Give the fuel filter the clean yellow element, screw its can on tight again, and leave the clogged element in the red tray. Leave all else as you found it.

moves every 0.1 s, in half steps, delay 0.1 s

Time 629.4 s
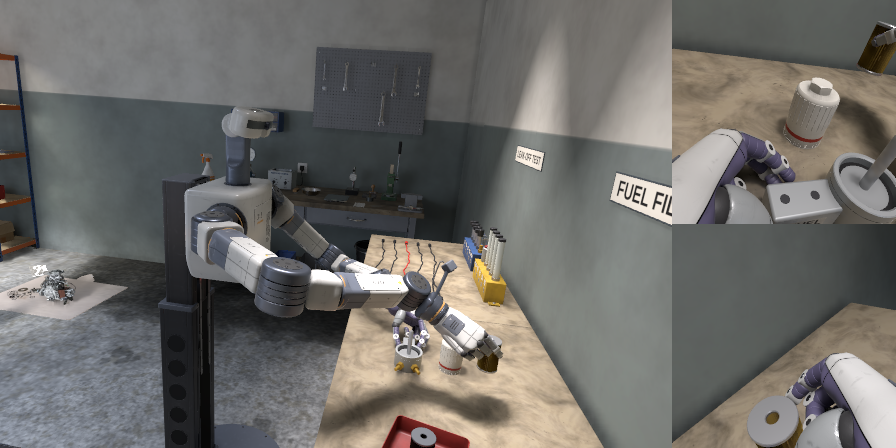C516 R589627472572563530539500408026t515518624i515573625m507545563r490542556l478541551e474586442 L557660525489565424401500515042t515482624i524425626m506425625r490460566l478461560e499641638

R421478571500490500500e473484481
R420482573500492500500
R418486572500492500500
R420486573500492500500
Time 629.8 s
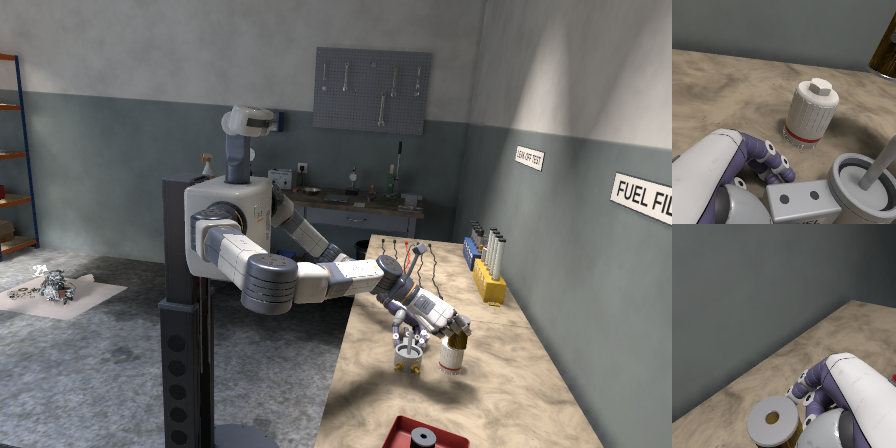C516 R572622487570563534544500410026t515518624i515573625m507545563r490543556l478541551e467583437 L557660525489564424401500515042t515482624i524425626m506425625r490460566l478461560e498640638

R422490570500492500500e490494493
R428496566500492500500
R437504557500492500500
R448514546
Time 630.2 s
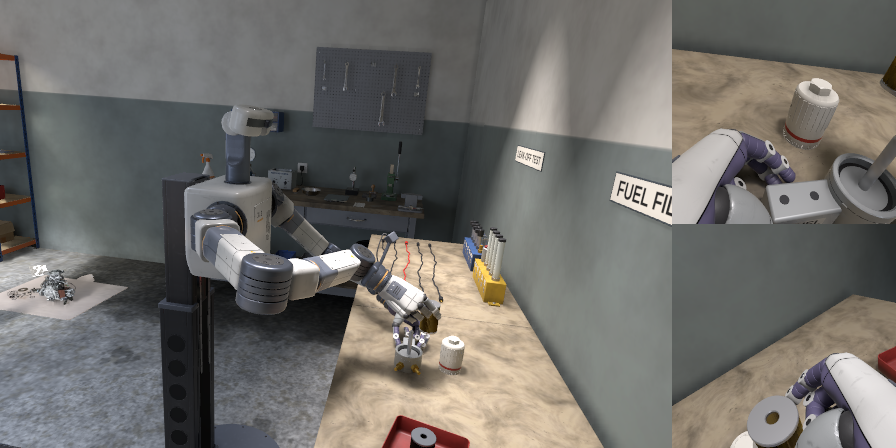C516 R558621500568563537549499413026t515518624i515573625m507545563r490543556l478541551e466583437 L557660525489564424401500515042t515482624i524425626m506425625r490460566l478461560e498640638

R460516534502496501500
R473512525
hold
hold
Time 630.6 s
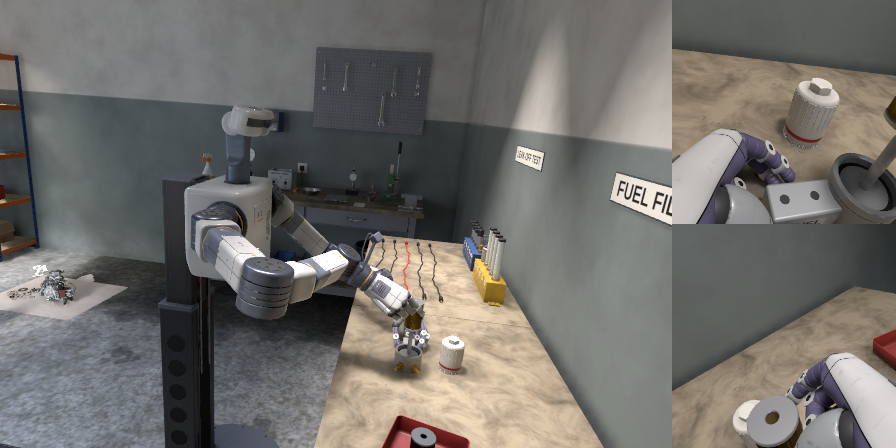C516 R552623505567563539550500413026t515518624i515573625m507545563r490543556l478541551e467585437 L557660525489565424401500515042t515482624i524425626m506425625r490460566l478461560e498640638

R500500500
hold
R500502500
R502504501
R502508501
R502510501
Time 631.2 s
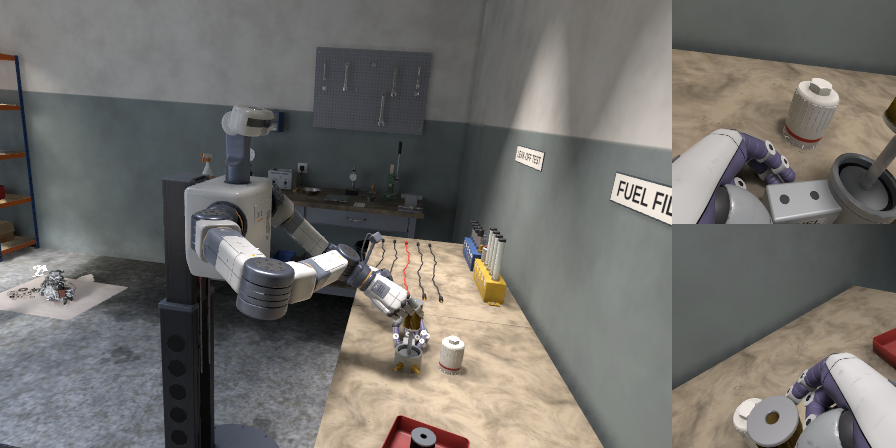C516 R552623505567563539550500414026t515518624i515573625m507545563r490543556l478541551e467585437 L557660525489564424401500515042t515482624i524425626m506425625r490460566l478461560e498640638

R502510501
R502512501
R500514500
R500516500
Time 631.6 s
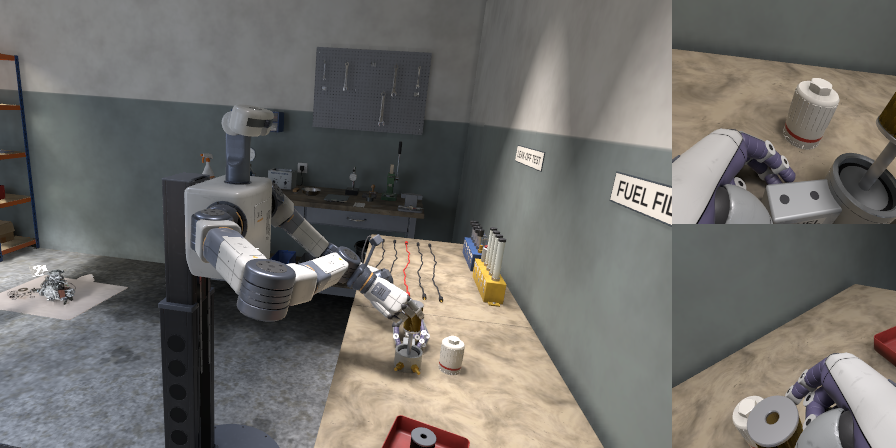C516 R553626505567563539550500414026t515518624i515573625m507545563r490543556l478541551e467587437 L557660525489564424401500515042t515482624i524425626m506425625r490460566l478461560e498640638

R500512500
R500508500e502498501
Re502494501
hold
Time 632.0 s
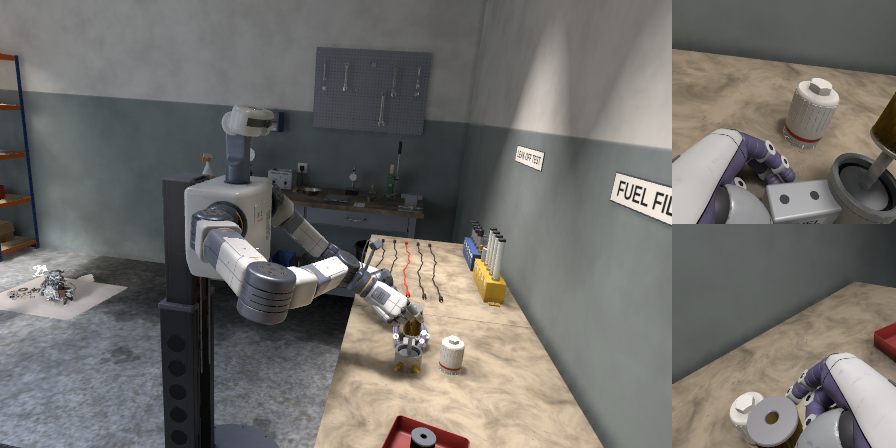C516 R553628505567563539550500414026t515518624i515573625m507545563r490543556l478541551e467587437 L557660525489565424401500515042t515482624i524425626m506425625r490460566l478461560e498640638

hold
hold
R500516500
R500534500
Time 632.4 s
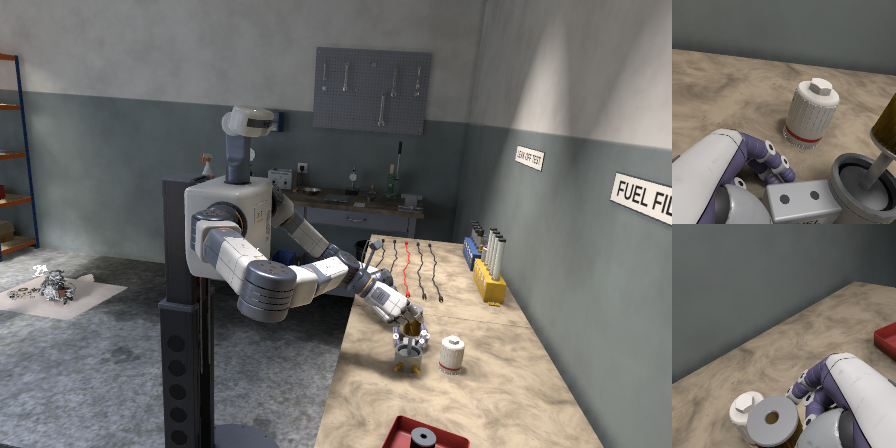C516 R553628505567563539550500414026t515518624i515573625m507545563r490543556l478541551e467587437 L557660525489564424401500515042t515482624i524425626m506425625r490460566l478461560e498640638

R500550500
R500552500e497542503
R500550500e496546505
R498544499e492544503
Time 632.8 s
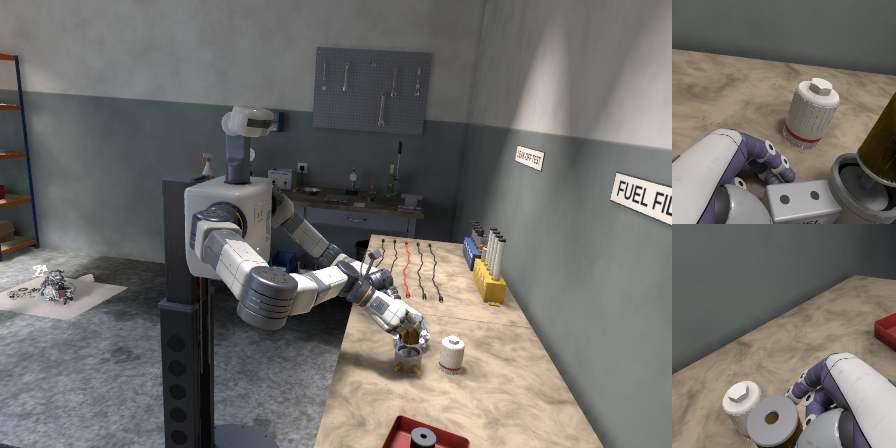C516 R553637505567563539550500414026t515518624i515573625m507545563r490543556l478541551e467594438 L557660525489564424401500515042t515482624i524425626m506425625r490460566l478461560e498640638

R500532500e493534501
R500518500e493526501
R500510500
R500506500t500510499i501490498
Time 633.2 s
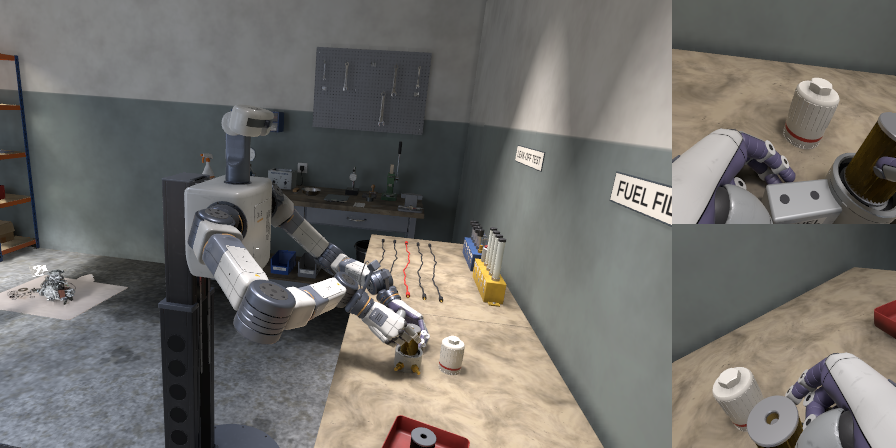C516 R553642505567563539550500414026t515518624i515573625m507545563r490543556l478541551e466599439 L557660525489565424401500515042t515482624i524425626m506425625r490460566l478461560e498640638

R500504500t500503500i500497500
R500504500500498500500t500499500i500501500
Rt500497500i500503500
Rt500495500i500505500
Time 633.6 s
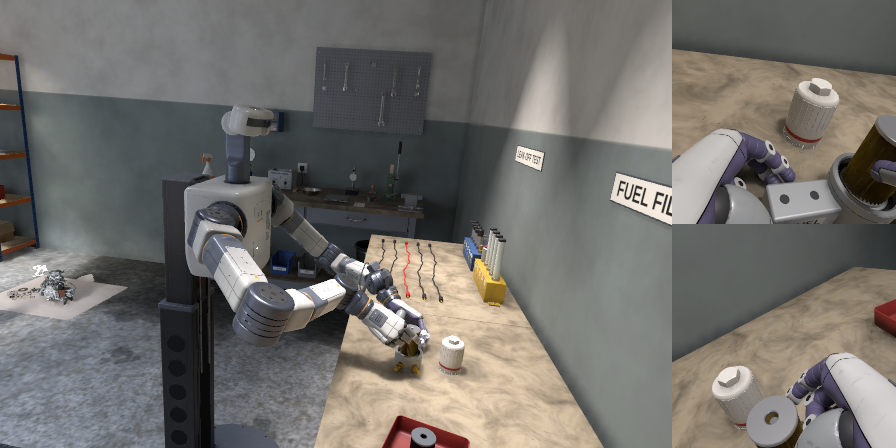C516 R553643505567563539551500414028t515517624i515574626m507545563r490543556l478541551e466600439 L557660525489564424401500515042t515482624i524425626m506425625r490460566l478461560e498640638

R500500500t500483500i500518500m500499505r500498504l500499502
Rt500484500i500519500m500500506l500498505
Rm500500506r500498507l500499504
Ri500504500m500500506r500500504
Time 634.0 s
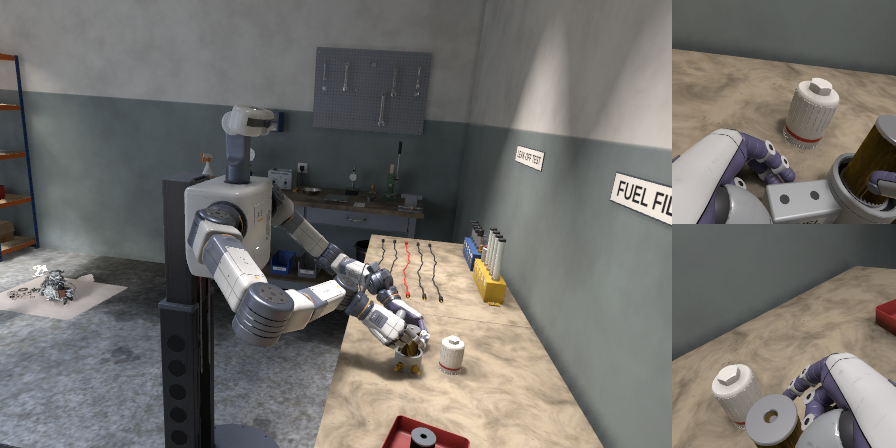C516 R553643505567563540551500414052t515502625i515592626m507545568r490541559l478540554e466600439 L557660525489564424401500515042t515482624i524425626m506425625r490460566l478461560e498640638

R500498500t500494500i500505500m500499505r500500504l501500502
R498482499t500488499i500511498
R495464497r500500502l500500502
R494438495498498499500r500500502l500500502
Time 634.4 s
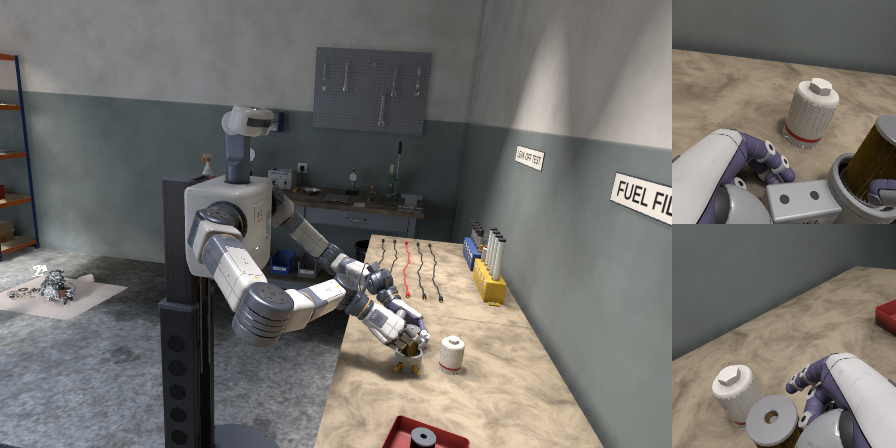C516 R552641505567563540551500414067t515491624i515602625m507544573r490541564l479540557e465599438 L557660525489564424401500515042t515482624i524425626m506425625r490460566l478461560e498640638

R496426494496492500500m500500501e489460486
R511426494483474503500r500499501e484446482
R528436495472456505500l500499501e481440480
R544454496464442506500
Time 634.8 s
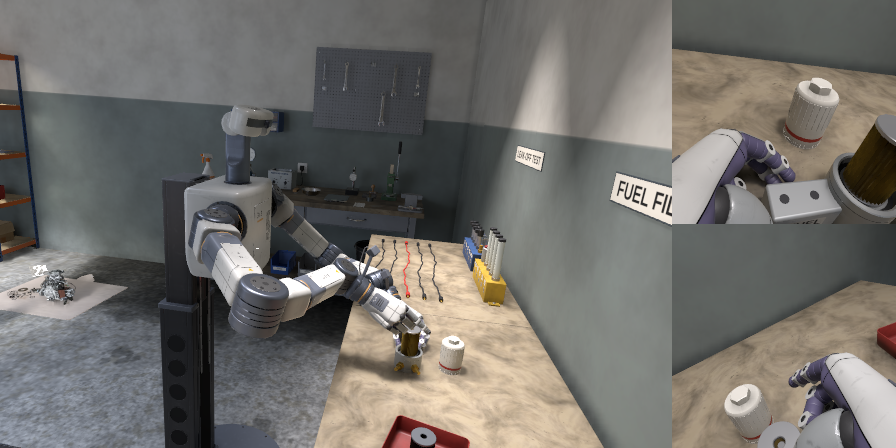C516 R552630504564565541556497417072t515488623i515605624m507544574r490541566l478540559e463593436 L557660525489564424401500515042t515482624i524425626m506425625r490460566l478461560e498640638

R549472498464438507500
R552482502461436508500l501500500
R549488503462436507500
R549490503462436507500e526446516
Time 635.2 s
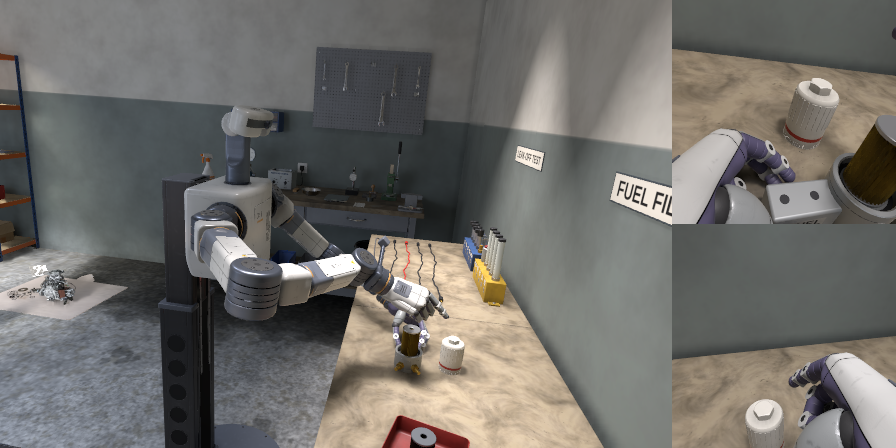C516 R561624504541580545586483452072t515488623i515605624m507544574r490540566l479539559e463581435 L557660525489565424401500515042t515482624i524425626m506425625r490460566l478461560e498640638

R549492503462436507500e537438526
R547496504462440507500e542436533
R544500505464442506500e546444539
R540504503465444504500
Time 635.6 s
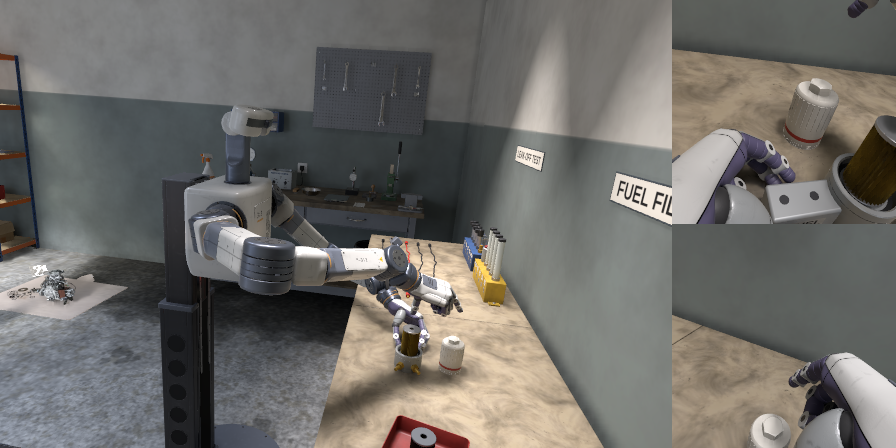C516 R568623504522590538598480490072t515488623i515605624m507544574r490540566l479539559e468573438 L557660525489565424401500515042t515482624i524425626m506425625r490460566l478461560e498640638

R539506502465446504500
R536514503464444506500
R537522506464440507500
R534528507464438507500
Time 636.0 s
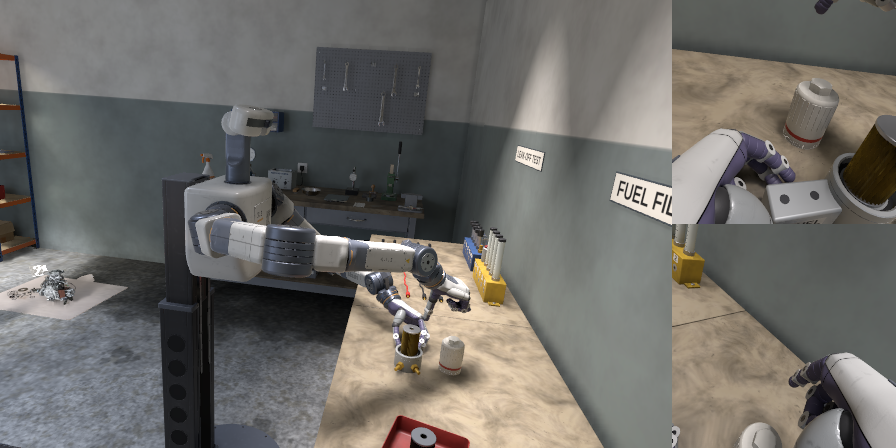C516 R576625504507598519593487534072t515488623i515605624m507544574r490540566l479539559e480571449 L557660525489565424401500515042t515482624i524425626m506425625r490460566l478461560e498640637

R532526508467444505500
R524518505474458504500
R513510501486476502500
hold
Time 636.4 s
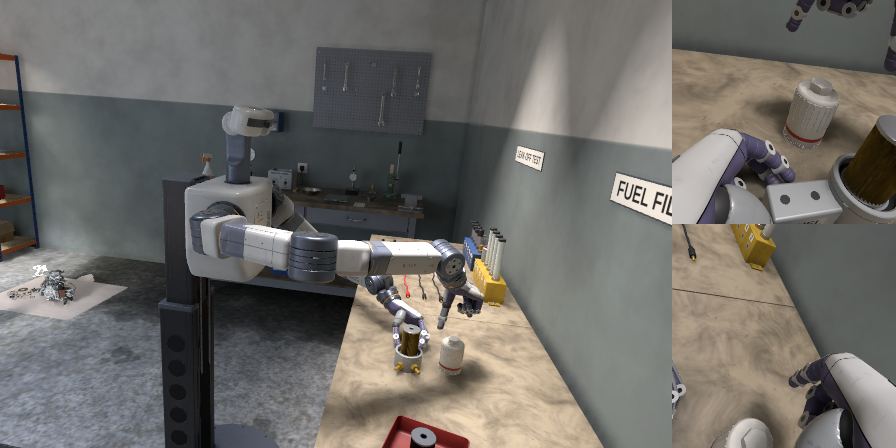C516 R582629505500600501577500564072t515488623i515605624m507544574r490540566l479539559e489575458 L557660525489565424401500515042t515482624i524425626m506425625r490460566l478461560e498640637

hold
hold
hold
R500500500
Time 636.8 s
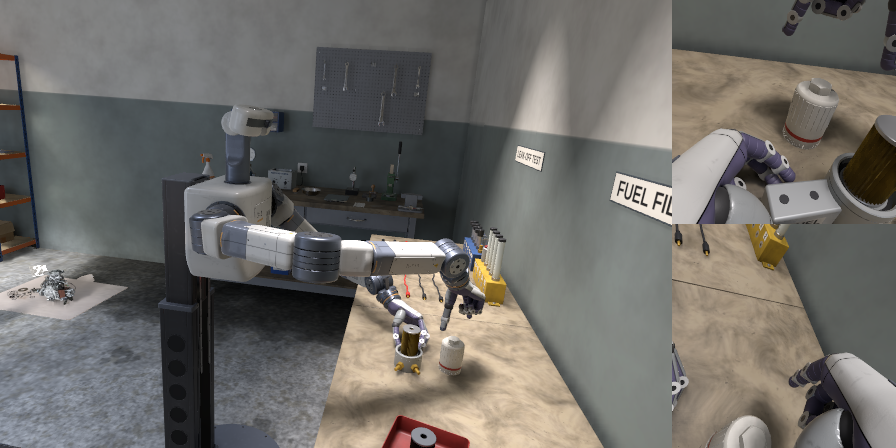C516 R582629505499600500576500565072t515488623i515605624m507544574r490540566l479539559e489576458 L557660525489564424401500515042t515482624i524425626m506425625r490460566l478461560e498640638

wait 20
Ri502500500m499500504
Ri505500500m499504522
Ri507501500m498528543
Ri507501500m500551543
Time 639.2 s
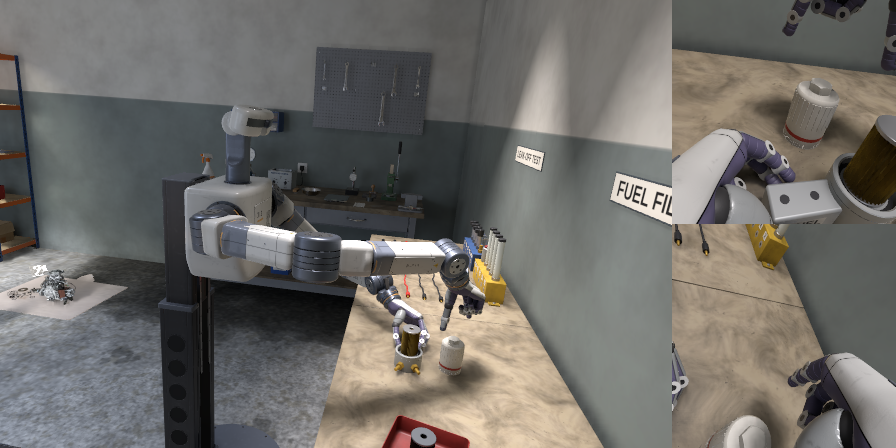C516 R582629505499600500576500565072t515488623i518605624m506545589r490540566l479539559e489576458 L557660525489564424401500515042t515482624i524425626m506425625r490460566l478461560e498640638

Rm499552526
Rm502536508
Rm502518501
hold
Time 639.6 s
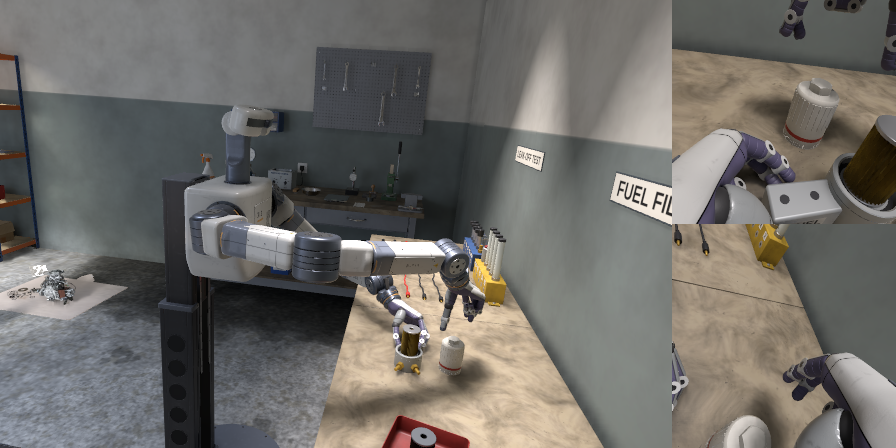C516 R582629505499600500576500565096t515488623i524606624m505601626r490540566l479539559e489576458 L557660525489564424401500515042t515482624i524425626m506425625r490460566l478461560e498640638

hold
hold
R500516500t500514502i500485502m500491500
R501534498499502497500t500517502i500483502m500488500e499510497
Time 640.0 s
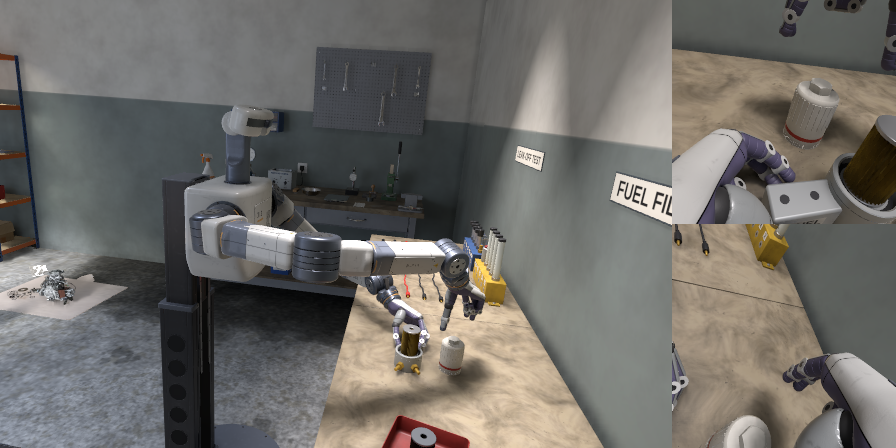C516 R582630505500600500576500565096t515491624i524602625m507604626r490540566l479539559e489576458 L557660525489564424401500515042t515482624i524425626m506425625r490460566l478461560e498640638

R501552498i500486501m500489500e499518497
R501556498t500503500i500496500m500490500e504520502
R498560499t500502500i500498500m500495500
R500558500m500495500
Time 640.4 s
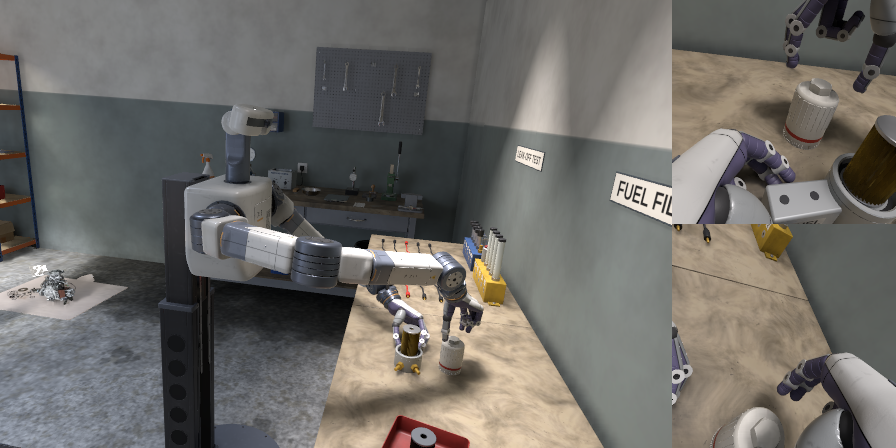C516 R582639504500600500577500564072t515503625i524589626m507591626r490540566l479539559e489578458 L557660525489565424401500515042t515482624i524425626m506425625r490460566l478461560e498640637

R500548500t500507500i500497500m500499500
R500538500t500501500i500500499m500498500
R500522500t500508500i500496500m500495499r500500499l500500499
R500510500t500498500i500501500m500499500r499500500l500500501
